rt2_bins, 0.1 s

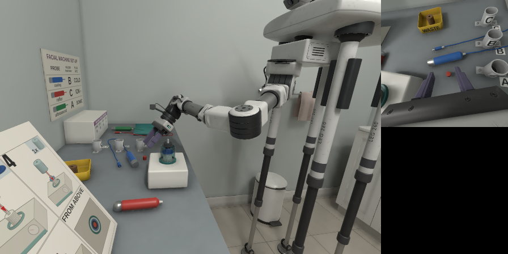R 791 -65 78, 63 22 -74, 29 -96 -3, 49. Base. Camera 791 715 367, -22 -94 -26, -98 21 5

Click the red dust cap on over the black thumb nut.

0 128 128 124 127 127 130 141 128 128 128
